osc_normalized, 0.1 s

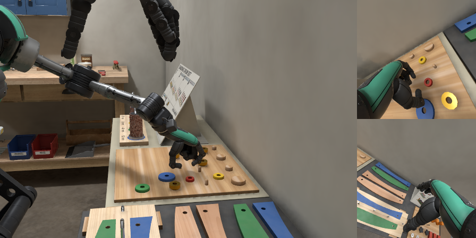R 418 -384 414, 0 0 -100, 100 0 0, 96, tips 15 -12 123, 21 106 124, 4 106 125, -13 107 122, -28 104 102. L 578 112 30, 1 2 -100, -95 -30 -1, 19, tips 17 -23 107, 17 -70 108, 6 -43 75, -10 -40 66, -21 -39 60. Base. Camera 439 -808 445, 12 95 -27, 99 -12 1

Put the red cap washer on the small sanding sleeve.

[0.000, 0.000, 0.000, 0.000, 0.000, 0.000, -1.00, 0.000, 0.000, 0.000, 0.000, 0.000, 0.000, 0.000, 0.000, 0.000, 0.000, 0.000, 0.000, 0.000, 0.000, 0.000, 0.013, -0.041, -0.026, 0.000, 0.000, 0.000, 0.62, 0.000, 0.000, 0.000, 0.003, 0.008, -0.005, 0.000, 0.000, 0.000, 0.000, 0.000, 0.000, 0.000, 0.000, 0.000, 0.000, 0.000, 0.000]
